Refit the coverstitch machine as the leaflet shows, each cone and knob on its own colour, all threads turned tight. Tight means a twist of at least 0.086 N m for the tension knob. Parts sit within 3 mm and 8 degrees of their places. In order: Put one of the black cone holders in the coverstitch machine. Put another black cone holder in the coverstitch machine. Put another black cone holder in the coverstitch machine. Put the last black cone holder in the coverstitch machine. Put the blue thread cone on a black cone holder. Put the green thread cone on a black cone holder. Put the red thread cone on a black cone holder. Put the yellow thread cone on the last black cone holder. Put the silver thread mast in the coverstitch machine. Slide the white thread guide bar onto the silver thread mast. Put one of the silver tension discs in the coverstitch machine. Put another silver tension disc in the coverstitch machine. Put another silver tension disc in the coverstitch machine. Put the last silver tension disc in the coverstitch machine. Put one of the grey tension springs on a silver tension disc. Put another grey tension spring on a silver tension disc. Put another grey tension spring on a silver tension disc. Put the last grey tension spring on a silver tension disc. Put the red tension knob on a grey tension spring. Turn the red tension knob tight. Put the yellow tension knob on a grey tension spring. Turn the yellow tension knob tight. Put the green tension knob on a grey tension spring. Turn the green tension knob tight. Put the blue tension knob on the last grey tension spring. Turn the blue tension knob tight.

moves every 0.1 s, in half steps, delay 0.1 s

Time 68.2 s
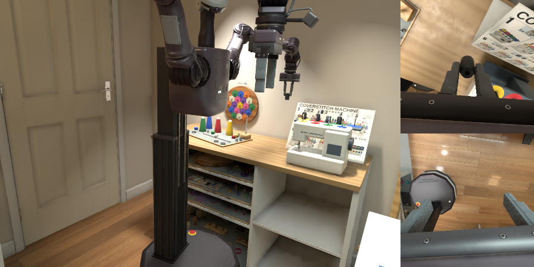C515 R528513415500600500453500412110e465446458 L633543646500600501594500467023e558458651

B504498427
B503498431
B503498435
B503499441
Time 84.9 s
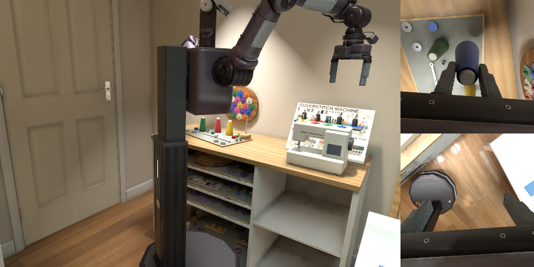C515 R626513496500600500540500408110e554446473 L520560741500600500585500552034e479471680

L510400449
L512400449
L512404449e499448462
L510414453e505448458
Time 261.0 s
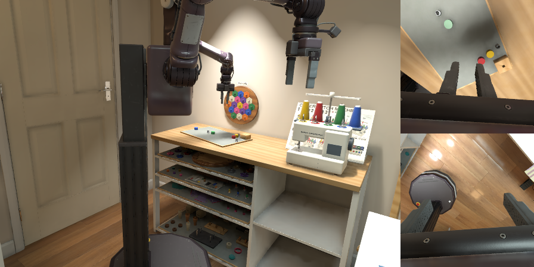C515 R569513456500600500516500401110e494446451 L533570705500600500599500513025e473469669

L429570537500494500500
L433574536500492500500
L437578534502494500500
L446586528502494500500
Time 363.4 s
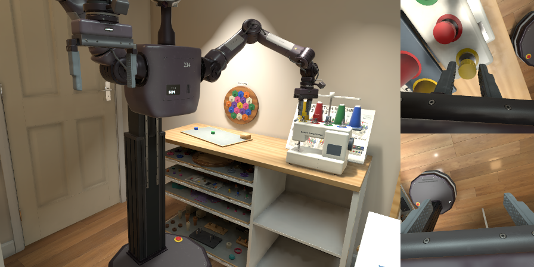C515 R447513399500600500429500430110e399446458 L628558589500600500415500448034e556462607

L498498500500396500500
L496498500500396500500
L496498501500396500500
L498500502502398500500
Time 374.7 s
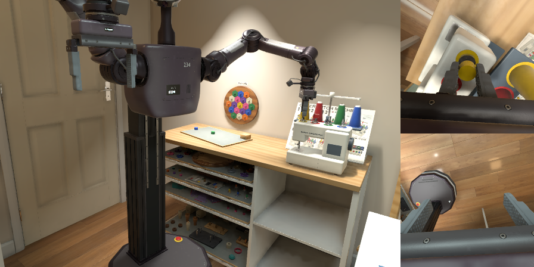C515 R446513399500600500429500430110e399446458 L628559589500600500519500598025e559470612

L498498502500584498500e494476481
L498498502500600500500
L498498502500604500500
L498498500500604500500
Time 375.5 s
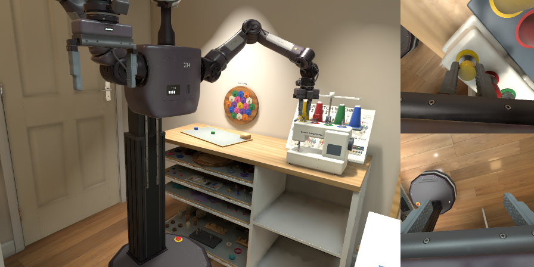C515 R447513399500600500429500430110e399446458 L628559589500600499597500476025e556459603

L496498501502604500500
L496498500500604500500e500490484
L496498500500604500500e500498496
L496498500500604500500e502502498
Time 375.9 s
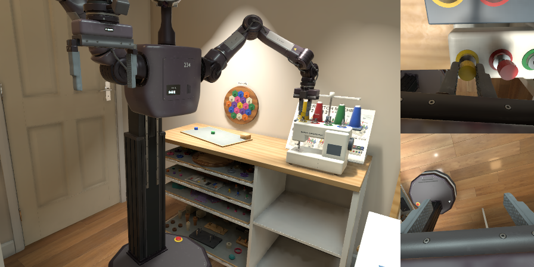C515 R447513399500600500429500429110e399446458 L628559589500600500558500419025e555456599

L496498501500602500500e502504498
L496498501500602500500e502502498
L496498501500604500500e502502498
L496498501500604500500e502500496
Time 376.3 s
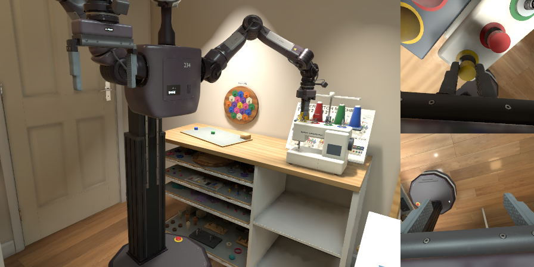C515 R447513399500600500429500430110e399446458 L628559588500600500483500402025e555456599

L496498501500604500500e502500496
L496498501500604500500e502500496
L496498501500604500500e502502498
L496498501500604500500e502502500
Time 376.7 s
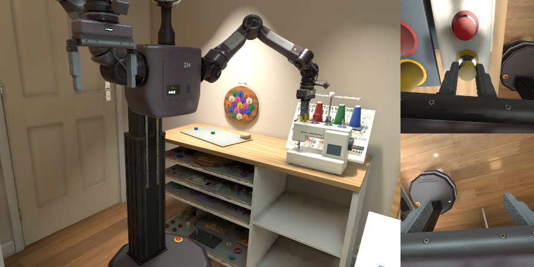C515 R447513399500600500429500430110e399446458 L628559588500600500412500453025e555456599

L496498501500604500500e502502498
L496498501500604500500e502502496
L498498502500604500500e501498490
L496498500500606500508
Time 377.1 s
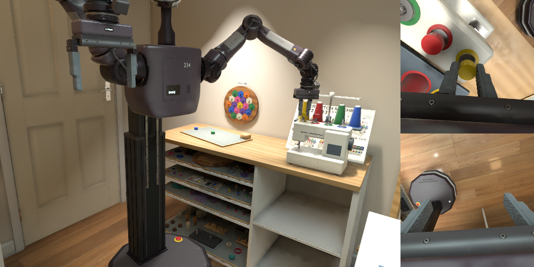C515 R447513399500600500429500429110e399446458 L628559589500600500404500529026e555456599

L496498500500598500500
L494498499500560500500
L494498499500522500500
hold
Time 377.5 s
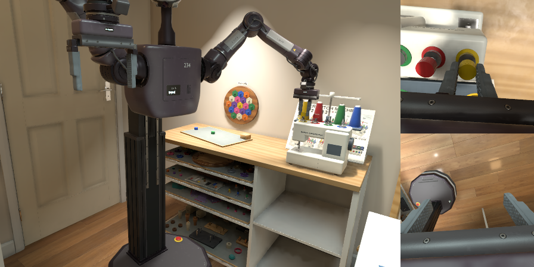C515 R447513399500600500429500429110e399446458 L628559589500600500422500563025e555454594

hold
hold
L496498500500498500508
hold
hold
L496498500500500500512
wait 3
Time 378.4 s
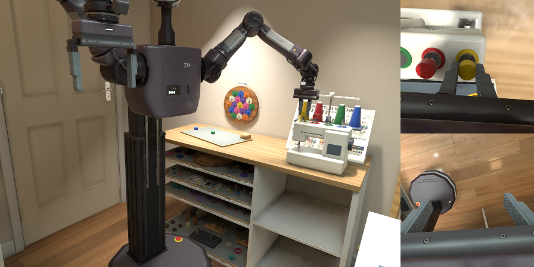C515 R447513399500600500429500429110e399446458 L628559589500600500422500563031e555454594

hold
hold
L498488500
L498468502
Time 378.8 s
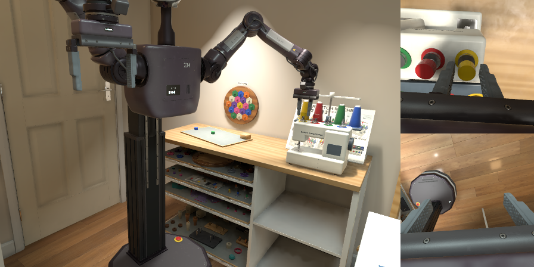C515 R446513399500600500429500430110e399446458 L628559588500600500422500563037e554453594

L493454507500496500500
L486450518500490500500
L475464537500482500500
L465486556500474500500
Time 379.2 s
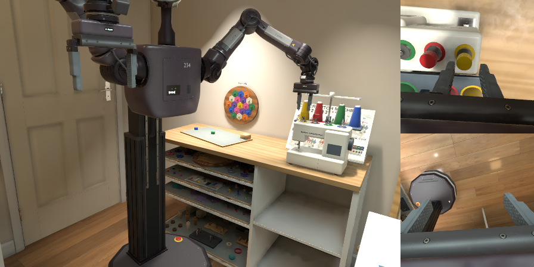C515 R446513399500600500429500430110e399446458 L626550591500600500419500558037e549449595

L457504569500468500500
L454512575500466500500
L454516575500466500500e472506549
L455516573500464500500e472506545
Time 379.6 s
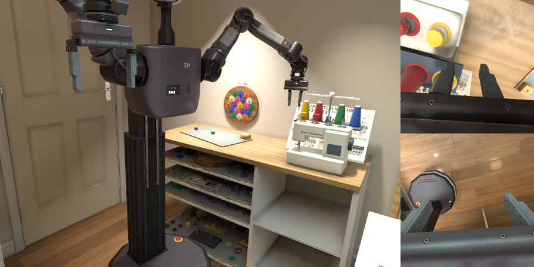C515 R446513399500600500429500430110e399446458 L617551607500600500407500537037e542449605

L455516573500464500500e473504537
L455516573500466500500e474506533
L453516573500466500500e474508531
L452518575500466500500e474508529
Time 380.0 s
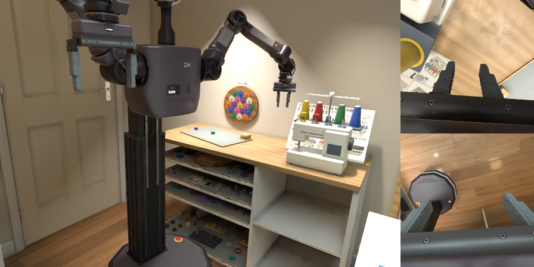C515 R446513399500600500429500430110e399446458 L606555625500600499400500507037e535450614

L454520575502466500500e476510529
L455520573502464500500e478512528
L453522573500464500500
L453522573500466500500
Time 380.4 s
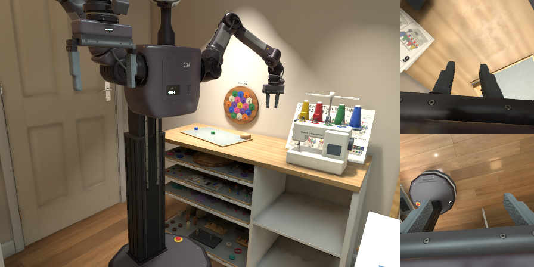C515 R447513399500600500429500430110e399446458 L596560641500600500402500480037e529453620

L451524570500466500500
L449526570500466500500
L447528568500466500500
L444530563502464500500
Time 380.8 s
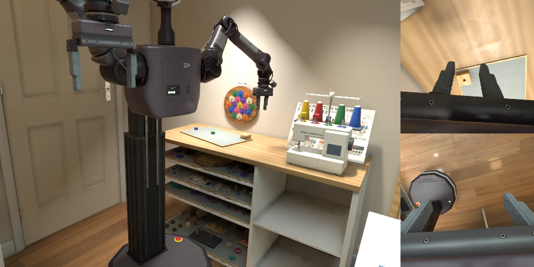C515 R446513399500600500429500430110e399446458 L586566655500600499409500458037e525456626

L442532559502464500500
L438532557500466500500
L435534554500466500500e470522529
L433536554500466500500e468524528
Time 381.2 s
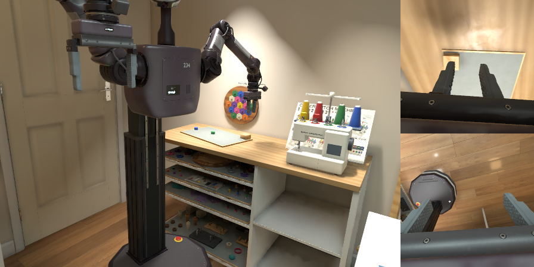C515 R447513399500600500429500430110e399446457 L571574670500600499427500432037e519461632

L433538554500466500500e473526525
L435538552502464500500e473528523
L435538552502464500500
L435542554500466500500
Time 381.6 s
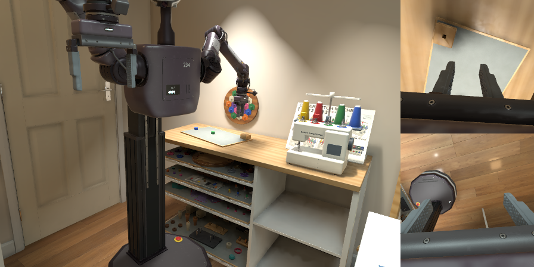C515 R446513399500600500429500430110e399446457 L557583682500600500448500415037e513467637

L435544554500466500500
L435544552500466500500
L435544552502466500500
L435546552502466500500
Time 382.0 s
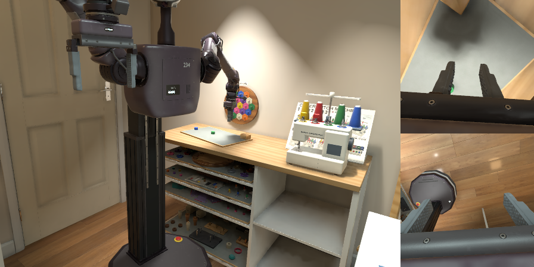C515 R446513399500600500429500430110e399446457 L543594694500600500472500404037e509476642

L435546552500466500500
L435546552500466500500e475562521
L439544549502468500500e478560517
L446538542502472500500
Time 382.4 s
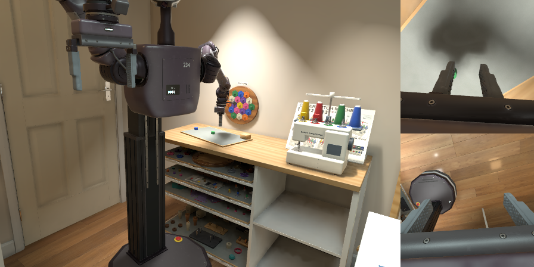C515 R446513399500600500429500430110e399446457 L530603704500600499495499400037e504489646

L460528531500478500500
L473518521500486500500
L484510512502492500500
hold
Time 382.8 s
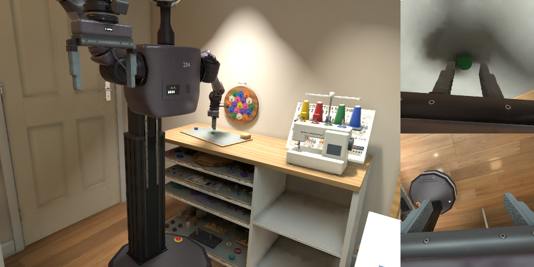C515 R446513399500600500429500430110e399446457 L522609710500600499511499401037e503496648

hold
hold
hold
L500512500
L502526500
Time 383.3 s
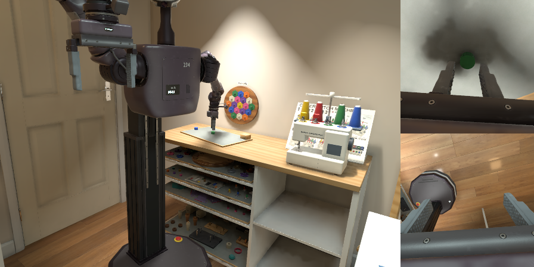C515 R446513399500600500429500430110e399446457 L522610710500600500511500401037e503497648

L502530500
L500528500
L498520498
L498512498
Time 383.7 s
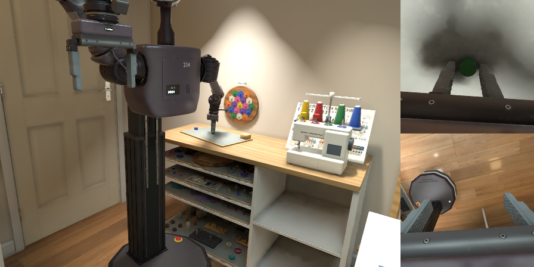C515 R446513399500600500429500430110e399446457 L523617710500600500511500401037e504502648

L498506500
hold
hold
hold
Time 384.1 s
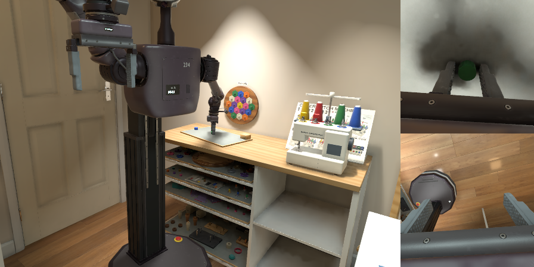C515 R446513399500600500429500430110e399446457 L522617710500600500511500401037e504503648

L498498500500500500497
hold
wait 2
L500498500500500500497
hold
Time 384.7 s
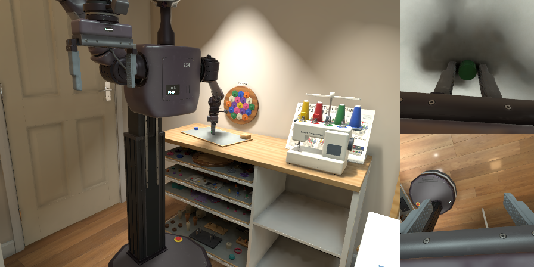C515 R446513399500600500429500430110e399446457 L523617710500600500511500401031e504503648

L498500498500500500497
hold
L498498500500500500497
hold
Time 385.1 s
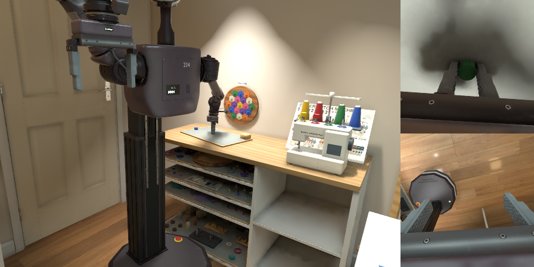C515 R446513399500600500429500430110e399446457 L522617710500600500511500401026e504503648

L500498500500500500497
hold
L500488500
L498470500
L500444496500498498500
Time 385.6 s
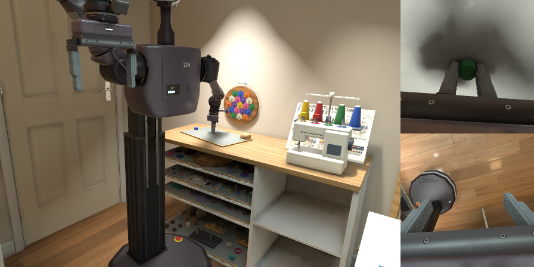C515 R446513399500600500429500430110e399446457 L523613710500600500511500401025e504501648

L507418491500496498500e481436492
L523408479500492500500e483432488
L541416463500486500500
L557430451498480500500
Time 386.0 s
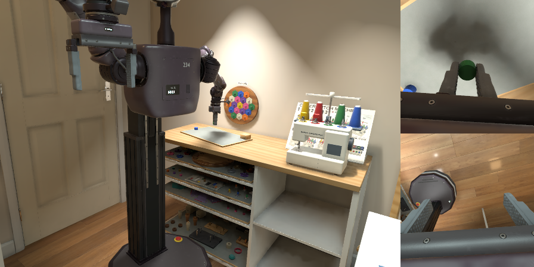C515 R446513399500600500429500430110e399446457 L529594704500600500519500402025e500486645

L568444442498476500500
L572454439500476500500
L572458439500476500500
L574458437498474500500
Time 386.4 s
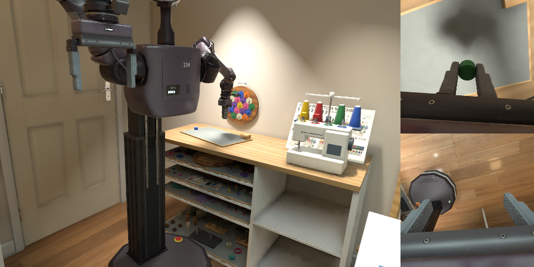C515 R446513399500600500429500430110e399446457 L546584691500600500538500407025e500477642

L572458437498474500500
L572458437500474500500
L574458437500474500500
L574460437498474500500
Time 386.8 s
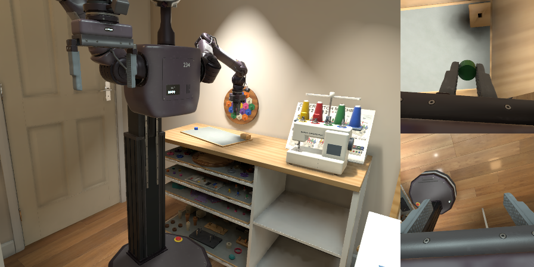C515 R446513399500600500429500430110e399446457 L561575678500600500553501415025e504473641

L572462437498474500500
L572462437500474498500e530504502
L573464435500474498500e534506500
L573464433498474500500e545506498
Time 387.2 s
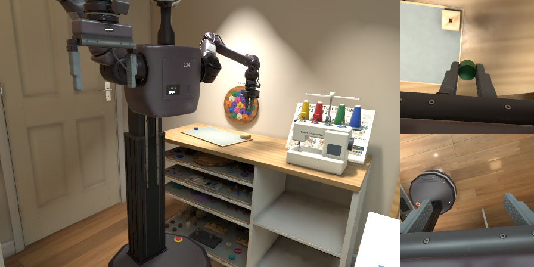C515 R447513399500600500429500429110e399446457 L578567664500600500569500428025e510473641

L573464433498474500500e554494491
L571466432500474500500e557486483
L567470428500474500500e557484479
L564470425500474500500e556476471
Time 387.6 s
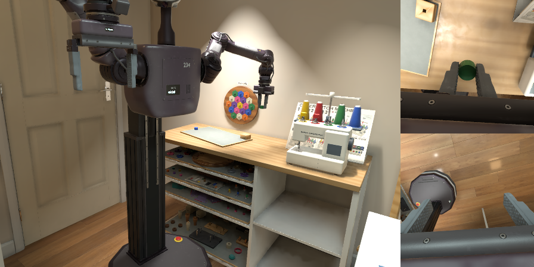C515 R447513399500600500429500429110e399446457 L594560648500600500582500443025e523471637

L562470423500472498500e555474467
L561472419500472498500e555478465
L559474417498474500500e555482461
L559476417498474500500e558488459
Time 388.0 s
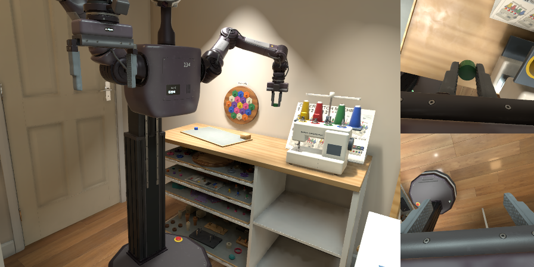C515 R447513399500600500429500429110e399446458 L610553628500600500593500464025e535466629

L559478417500472500500e556486453
L559478417500472498500e557490451
L559480417500472498500e557492445
L559480417498472500500e558496439
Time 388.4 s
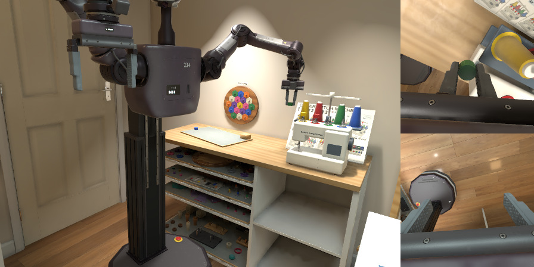C515 R447513399500600500429500429110e399446458 L622550612500600500598500483025e548463618

L559482417498472500500
L559484417500472498500
L559484417500474498500
L559484415500474500500
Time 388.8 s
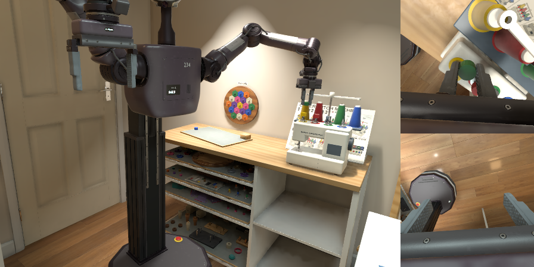C515 R447513399500600500429500429110e399446458 L636546593500600500600500504025e561464602

L559486415500472500500
L554492422498474498500
L547498433498478498500
L532512452500484500500
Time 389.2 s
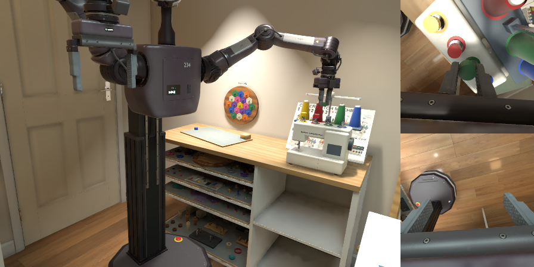C515 R447513399500600500429500429110e399446458 L649545575500600500597500524025e571470582

L518534470500492500500
L508544487498496498500
L502536498
L498520504
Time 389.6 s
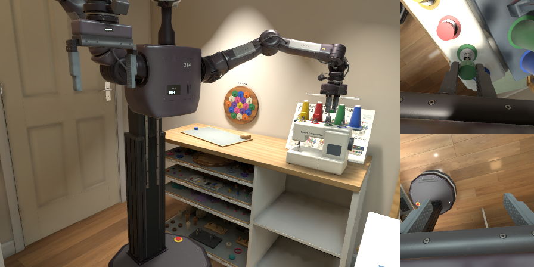C515 R447513399500600500429500429110e398446458 L652553571500600499596500528025e574475579

L496508501
L496500500
hold
hold
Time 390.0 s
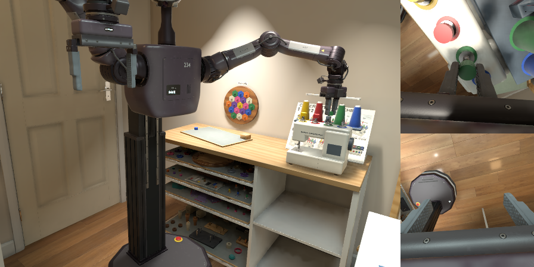C515 R447513399500600500429500430110e398446458 L652554571500600500596500528025e574475579

L496500500
L494504499
L494506499
L496506500
L498508500
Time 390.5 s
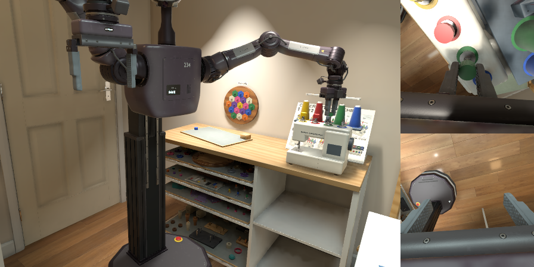C515 R446513399500600500429500430110e398446458 L652555570500600499596500528025e574476580

L498510502
L498510502
L496510501
hold
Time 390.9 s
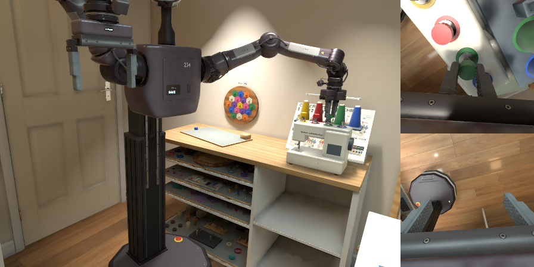C515 R447513399500600500429500429110e398446458 L652558570500600500596500528025e574477581

hold
hold
L496500500500542500500
L496500500500584500500
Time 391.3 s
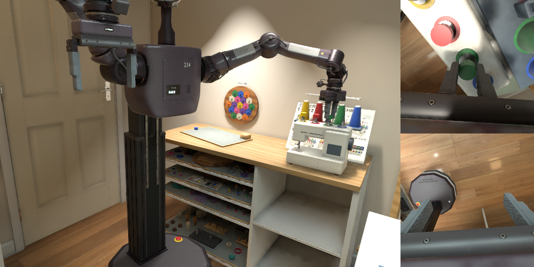C515 R446513399500600500429500429110e399446458 L652558571500600500599500515025e574476581

L496500500500598500500
L496500500500600500500
L496500500500600500500
L496500500500600500500
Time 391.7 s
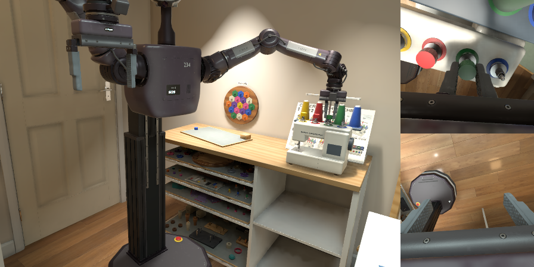C515 R446513399500600500429500429110e399446458 L652558571500600499582500443025e572472579

L496500500500598500500
L498500500500598500500
L498500500500598500500
L498500500500598498500
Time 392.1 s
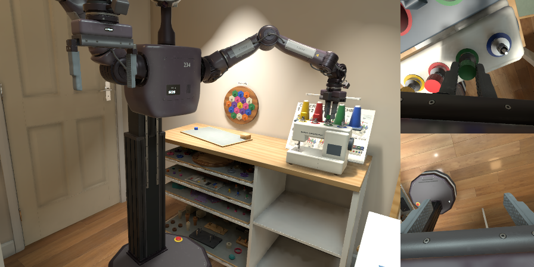C515 R446513399500600500429500429110e399446458 L652558571499600500520500402025e570469577

L498500500500598498500
L498500500500600500500
L498500500500600500500
L498500500500598500500
